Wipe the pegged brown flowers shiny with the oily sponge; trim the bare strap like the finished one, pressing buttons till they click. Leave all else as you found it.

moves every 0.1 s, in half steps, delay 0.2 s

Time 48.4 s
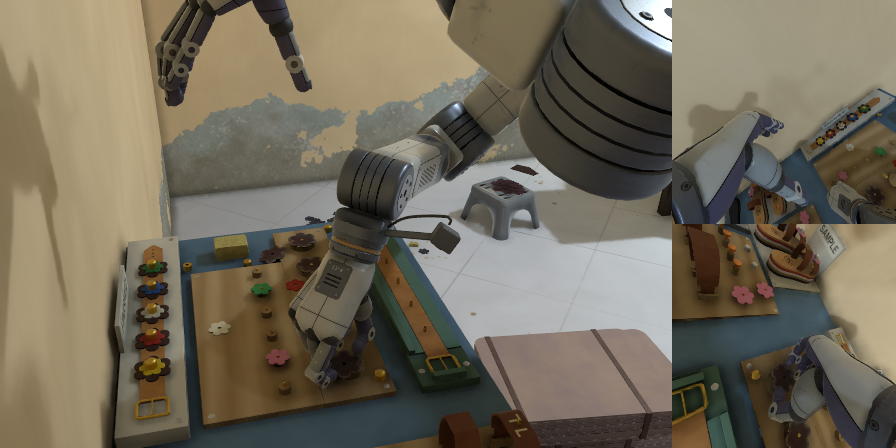C529 R500636406506599510441511420023t517520607i517572608m506544565r491540558l479541553e544601495 L477549405500600500599500514096t515512623i521394624m504394625r487393622l472396602e540531341

R493490505488500510500
R495492505490500509500
R495492503r500501499
R496496501498500502500
hold
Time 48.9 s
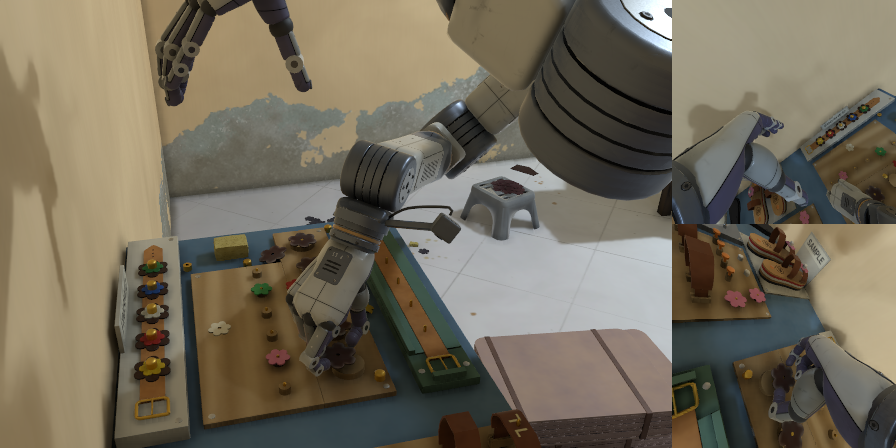C529 R498633407499600502440501420024t517520607i517573608m506545563r490541557l478541551e546602499 L477549405500600500599500514096t515512623i521394624m504394625r487393622l472396602e540531341

hold
hold
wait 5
R508502501
R516506501
R520510501
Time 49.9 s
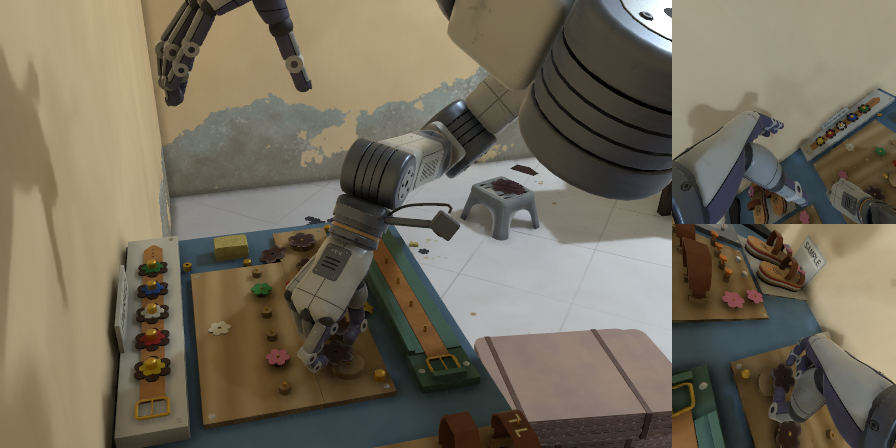C529 R498633407498600501440500420024t517520607i517573608m506545563r490542556l478541551e546602499 L477549405500600500599500514096t515512623i521394624m504394625r487393622l472396602e540531341

R516512503
R510514502
R506512501
R502510502
R500506502
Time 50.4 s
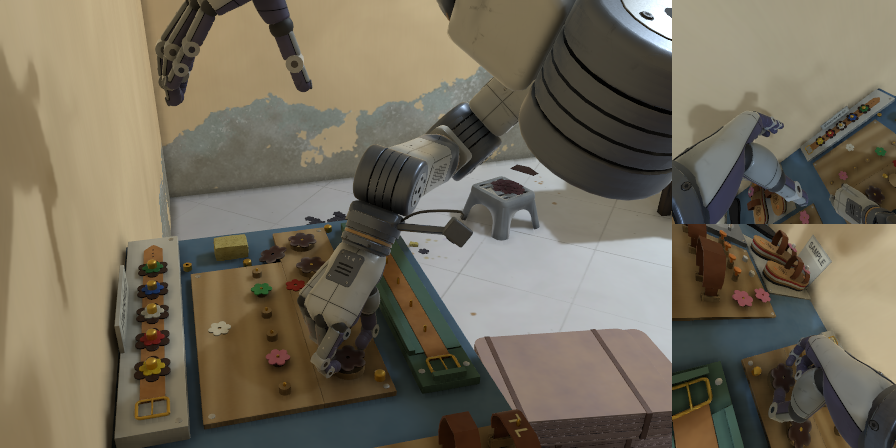C529 R501636407498600501440500420024t517520607i517573608m506545563r490542556l478541551e548604500 L477549405500600500599500514096t515512623i521394624m504394625r487393622l472396602e540531341

R498504500
R498502498
hold
R500500498
hold
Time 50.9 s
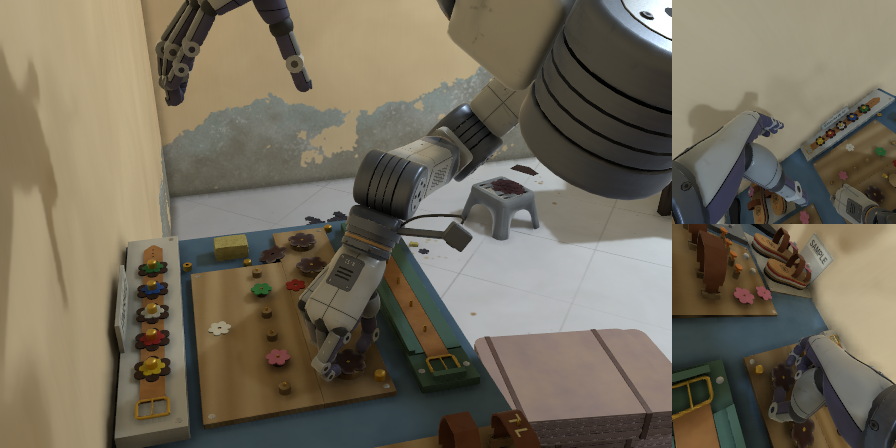C529 R501637407499600501440500420024t517520607i517573608m506545563r490542556l478541551e548604501 L477549405500600500599500514096t515512623i521394624m504394625r487393622l472396602e540531341

R502500500
hold
R500502500
hold
hold
hold
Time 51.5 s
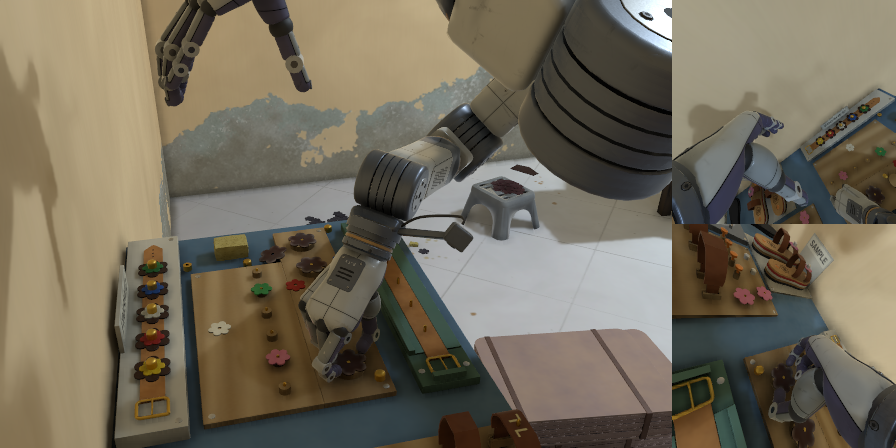C529 R501637407498600501440500420024t517520607i517573608m506545563r490542556l478541551e548604501 L477549405500600500599500514096t515512623i521394624m504394625r487393622l472396602e540531341

Rt499502499i500497499
Rt500499500i500499500
Rt500498500i500502500
Rt498496501i499504500
Rt499497500m500500501r500500501
Rt500498500i500503500m500499505r500498503l500499504
Rm500500506r500498506l500499503
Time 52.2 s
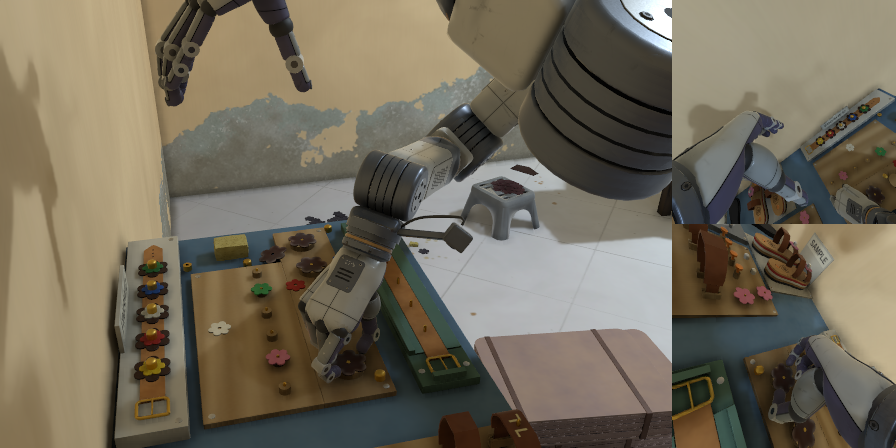C529 R501637407499600501440500420028t516517607i516575608m506545563r490542556l478541551e548604501 L477549405500600500599500514096t515512623i521394624m504394625r487393622l472396602e540531341

Rm500500506l501497504
R500494500m500500506l501499504
R500486500t500501500m500499505r500500502l500499504
R497480504500494500500r500500502e486486510
R496478510500482500500m500500502r500500502l500500502
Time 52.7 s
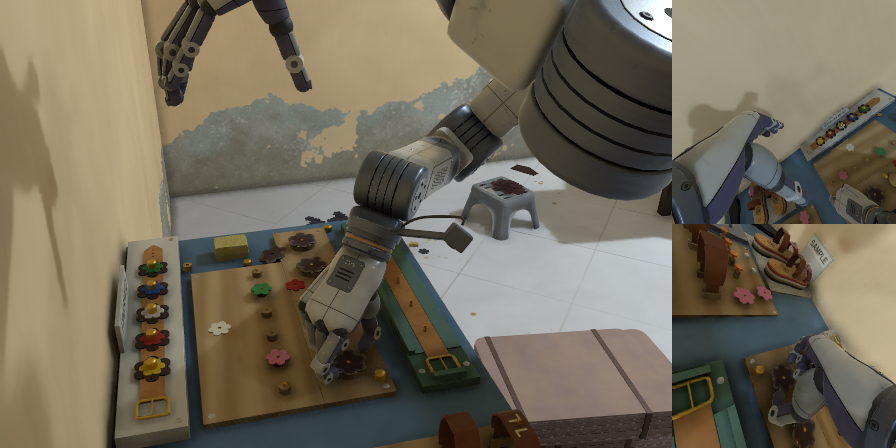C529 R501636407499600501440500420029t516516607i516577608m506544571r490540562l479539557e548604500 L477549405500600500599500514096t515512623i521394624m504394625r487393622l472396602e540531341

R491480519500468500500r500500502
R487486528498456498500r500500502
R481492539500448498500
R480496545500440498500
R480498547500436498500
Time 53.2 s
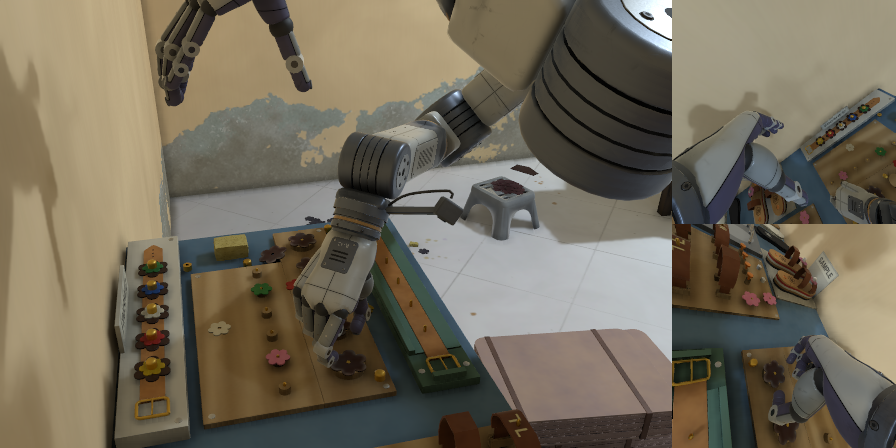C529 R500632410498600501457500410028t516517607i516577608m506544574r490540565l479539559e544598505 L477549405500600500599500514096t515512623i521394624m504394625r487393622l472396602e540531341

R478500547498434498500
R478500549498434498500
R478500549500434500500
R480500549500434500500
R480500547500434498500
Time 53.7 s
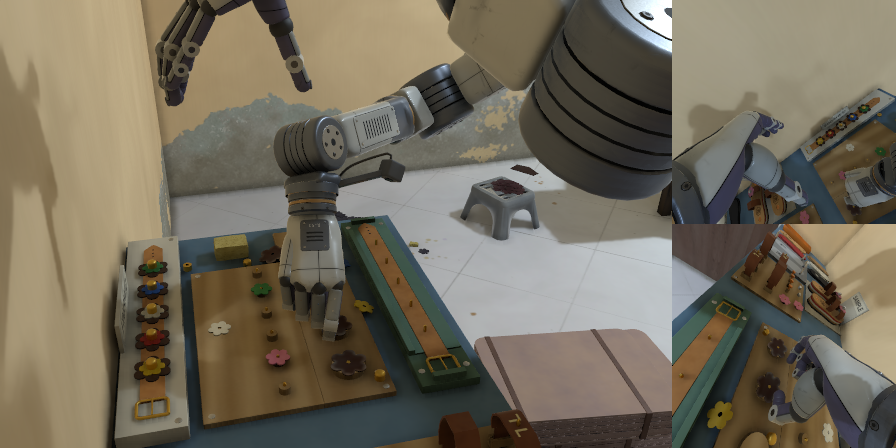C529 R495632422500600500510500401028t516517607i516577608m506544574r490540566l479539559e538590511 L477549405500600500599500514096t515512623i521394624m504394625r487393622l472396602e540531341

R481500543500438498500
R481502539500446500500
R487504532500456500500
R490506525500466500500
R493506517500476500500
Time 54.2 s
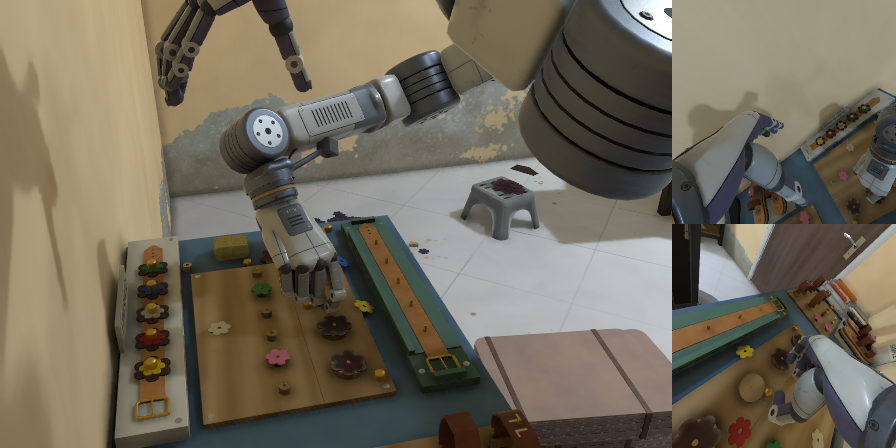C529 R490632435500600500563500422028t516517607i516577608m506544574r490540566l479539559e531582505 L477549405500600500599500514096t515512623i521394624m504394625r487393622l472396602e540531341

R496508510500486500500
R497506506502492500500
R498506502
R500502500500500500500
R500502500
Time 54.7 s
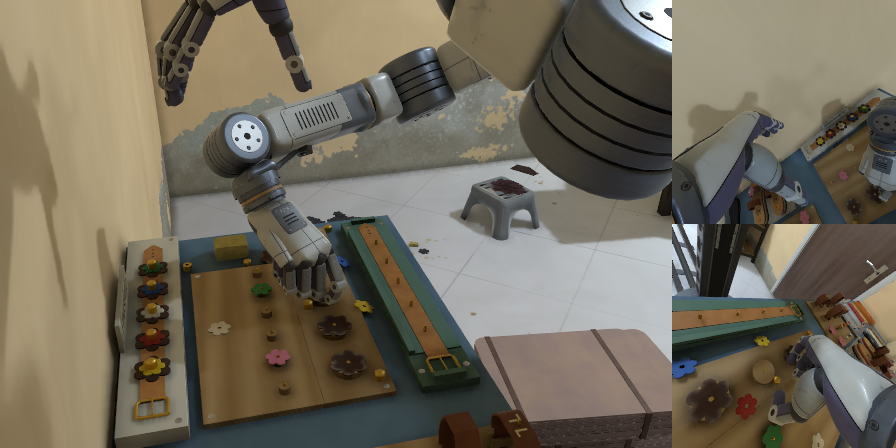C529 R488633438500600500574500433028t516517607i516577608m506544574r490540566l479539559e529581502 L477549405500600500599500514096t515512623i521394624m504394625r487393622l472396602e540531341

R500500500
hold
hold
R500502500t501511499i501489500
R498508498t500503499i500498499
R498512498t500504500i500496500
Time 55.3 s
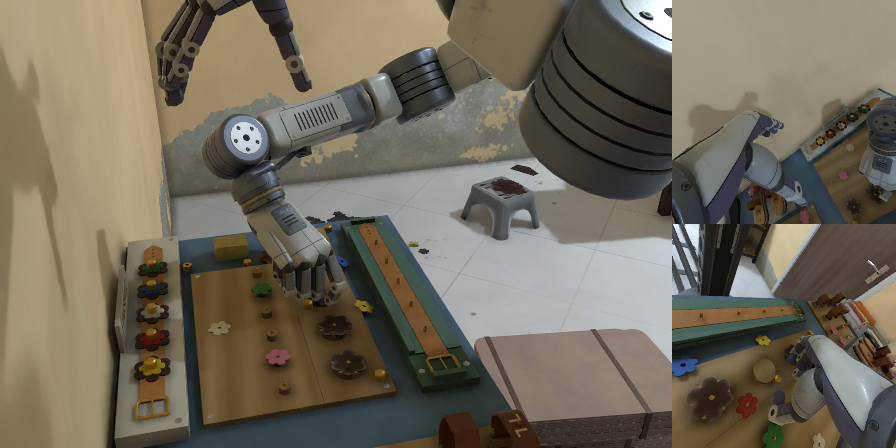C529 R488634438500600500575500433026t517518607i517575608m506544574r490540566l479539559e529581502 L477549405500600500599500514096t515512623i521394624m504394625r487393622l472396602e540531341

R500512498t500505500i500495500
R500512500t500499500i501496500m500500499
R500512500t500497500i500498500m500499500
R500510500t500502500i500497500m500499500
R500510500502500500500t500504500m500500501
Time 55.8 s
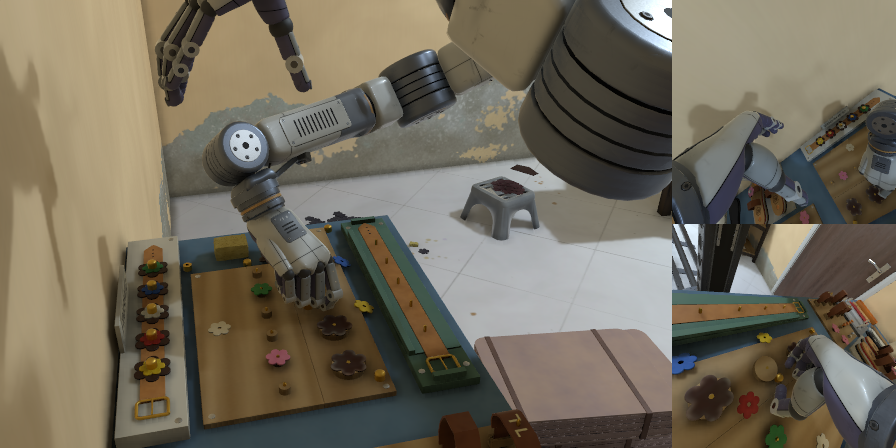C529 R488636438500600500574500433017t517524606i517568608m506544574r490540566l479539559e530582501 L477549405500600500599500514096t515512623i521394624m504394625r487393622l472396602e540531341

R500508500
R500506500t500500499
R500506500t501502499i501497499m500500499r500500499l500500499
R500506500t501500500i500499500m500500499r500500501l500500501
R500504500t500502500i500498499r500500499l501500500
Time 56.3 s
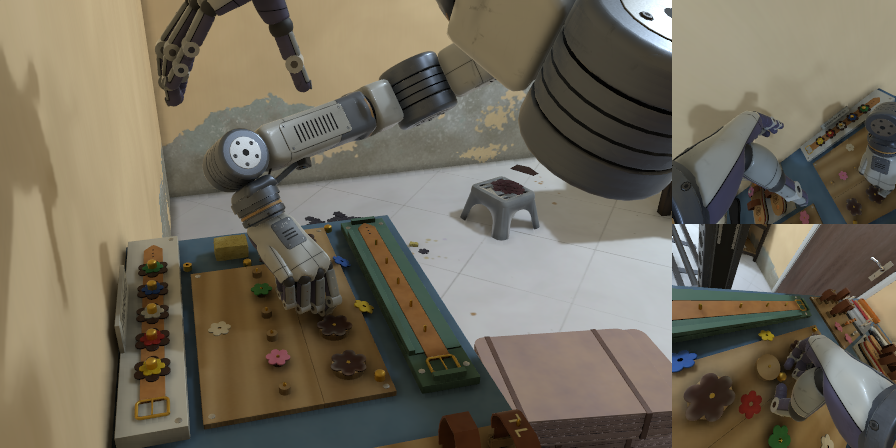C529 R488639438500600500574500433013t517526606i517565608m506543574r490540566l479539559e530583500 L477549405500600500599500514096t515512623i521394624m504394625r487393622l472396602e540531341

R500504500i499502500m500500501r500500501
Rt500501500m500500501
R500504500
R500500500
hold
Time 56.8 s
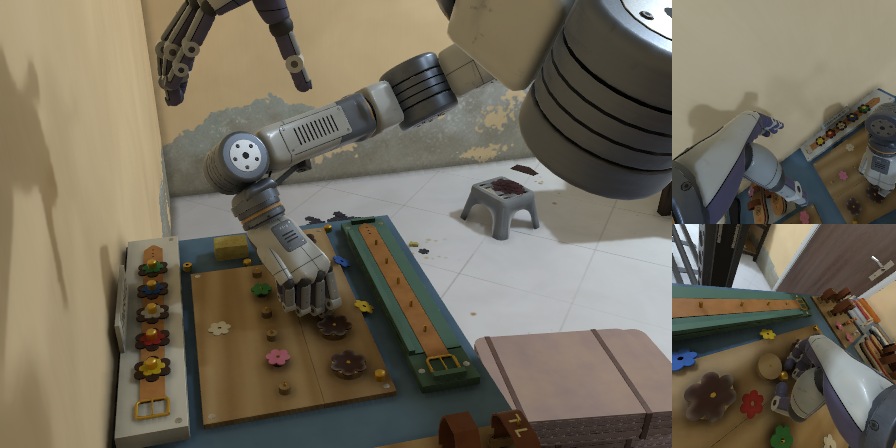C529 R488639438500600500574500433011t517528606i518565607m506543574r490540566l479539559e530583500 L477549405500600500599500514096t515512623i521394624m504394625r487393622l472396602e540531341

Ri500502501
hold
hold
Ri499501501
Rt500503500i500498501
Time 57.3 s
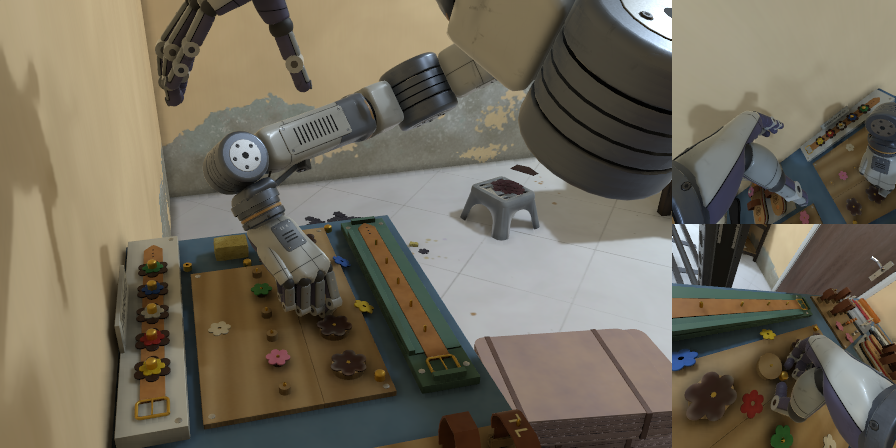C529 R488639438500600500575500433011t517528606i518565607m506543574r490540566l479539559e530583500 L477549405500600500599500514096t515512623i521394624m504394625r487393622l472396602e540531341

Rt500505500i500496501
Ri500495500
R500502500i500495500
Rt500502500i501495500
Ri501495500
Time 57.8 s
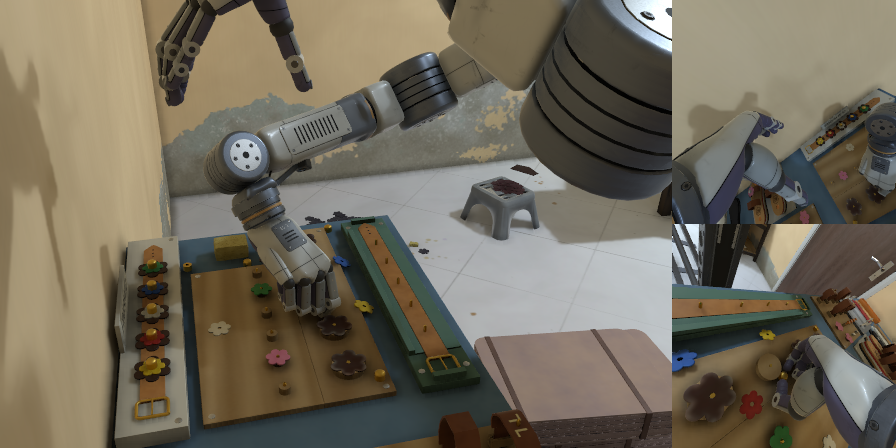C529 R488639438500600500575500433005t517532606i518561608m506543574r490540566l479539559e530583500 L477549405500600500599500514096t515512623i521394624m504394625r487393622l472396602e540531341

Rt500497500i500495500
Rt500500499i500499499m500500499r500500499
Rt500503498i500498498m500500497r500500497l500500498
Rt501504498i500500498
Rt501504498i501497499m500500497r500500497l500500497
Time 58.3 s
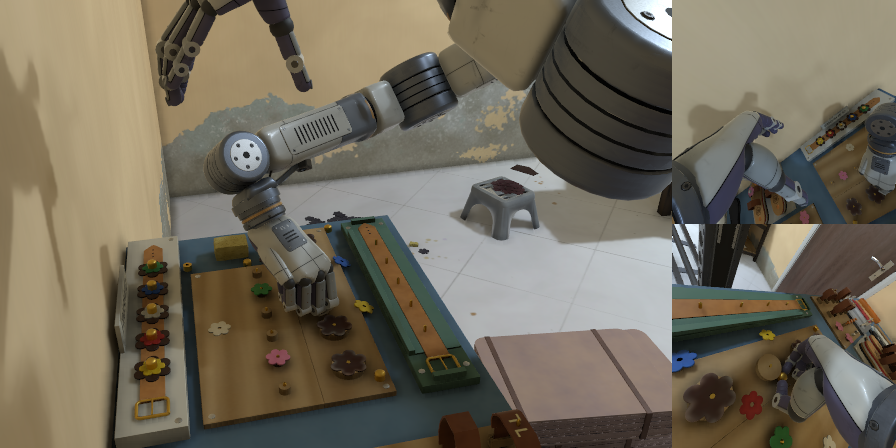C529 R488639438500600500574500433004t517532606i518557607m506543574r490540566l479539559e530583500 L477549405500600500599500514096t515512623i521394624m504394625r487393622l472396602e540531341

Rt501503499m500500497r500500497
Rm500500497r500500497l500500498
Ri500497499m500500497r500500497l500501498
R500498500m500500497l500501498
R500492500t500501500i500498500m500500497r500501498l500501498
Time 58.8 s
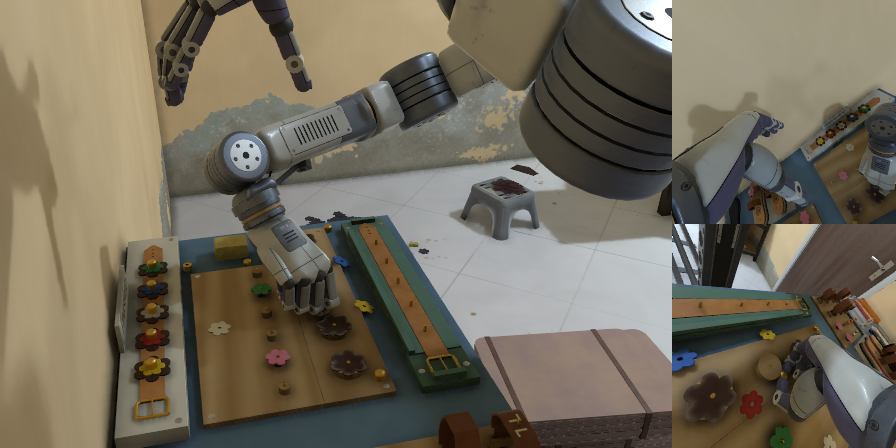C529 R488639438500600500574500433001t518534606i519557607m507543569r490540561l479539556e530583500 L477549405500600500599500514096t515512623i521394624m504394625r487393622l472396602e540531341

R500486500500502500500m500501498
R500480500500508500500m500501500r499502500
R496476501500516500500m500500501l500500501
R487474504498526500500m500500502
R474476508498536500500
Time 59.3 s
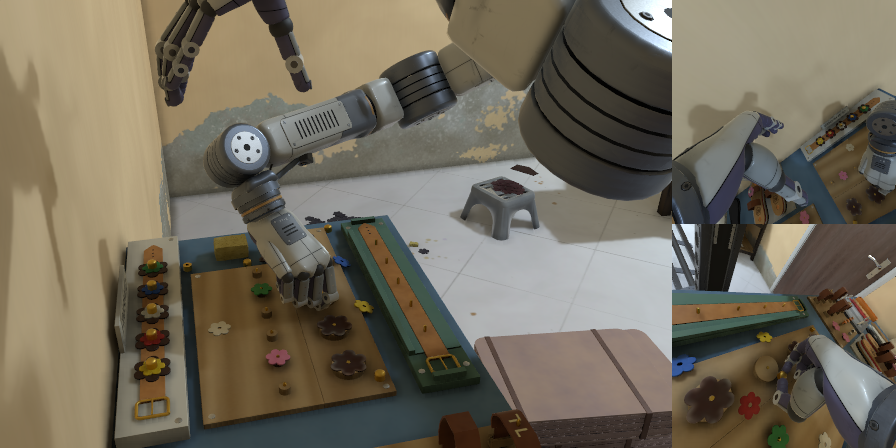C529 R488636438500600501572500431002t518534606i519558608m507544566r490541559l479540553e530582501 L477549405500600500599500514096t515512623i521394624m504394625r487393622l472396602e540531341

R459484514500546500500
R449490516500554500500
R442496519500560500500
R438500520500562502500
R436500520500562502500
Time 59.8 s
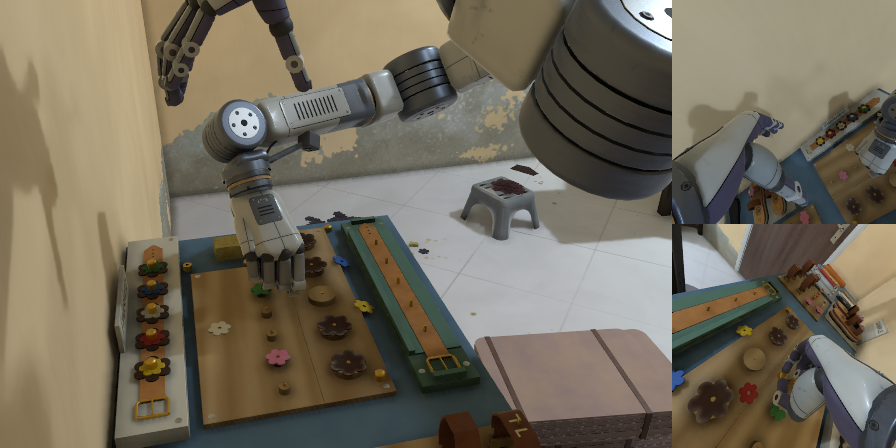C529 R478632441501600500536500407002t518534606i519558608m507544568r490542560l478540554e531582508 L477549405500600500599500514096t515512623i521394624m504394625r487393622l472396602e540531341

R438500520500562500500
R438500518500564500500t500503499i501496498
R442504517500560502500e504498515
R449508516500554502500t500504499m500500499l501500499
R461514514500544502500t500504498i500496498m500500498r500500499
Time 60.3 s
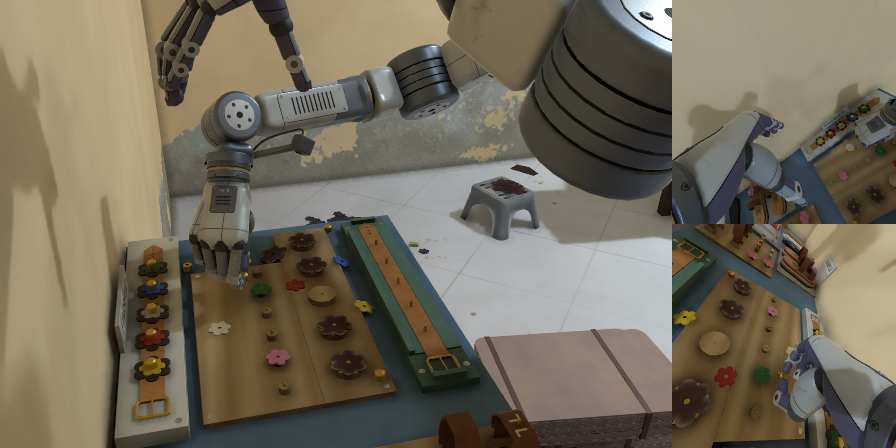C529 R463632446501600500488500401002t518534606i519557608m507544568r490542560l478540554e532583511 L477549405500600500599500514096t515512623i521394624m504394625r487393622l472396602e540531341

R476520508500534500500r500501498
R488520502500524502500m500500498l500501499
R494516499500516502500t500502499i500497499r500500499
R500512500m500500501r500500501l500500501
R500508500
